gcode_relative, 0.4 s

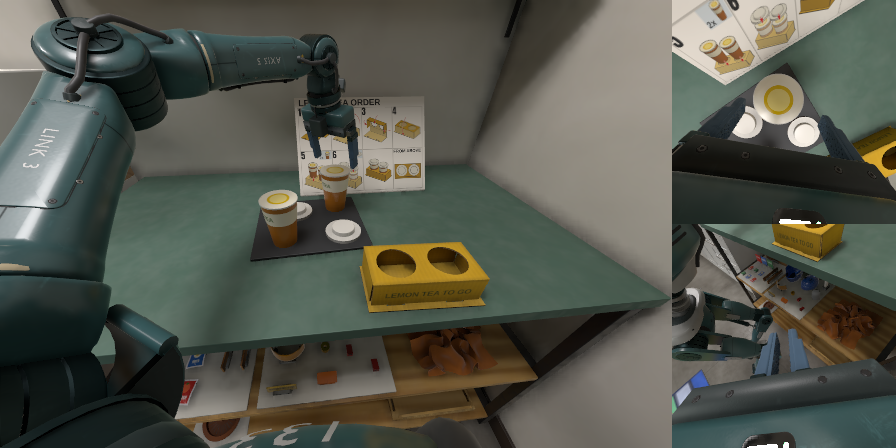R 292 -357 77, 10 82 -56, 99 -12 0, 14. L 611 260 164, 26 -4 -96, -22 -98 -2, 102. Base. Head 24 36. Camera 109 35 358, 74 33 -59, 40 -91 0

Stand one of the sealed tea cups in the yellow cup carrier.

T2 G91 G1 X2.0 Y2.3 Z-0.5 A0.1 B0.1 C0.3 S101.9
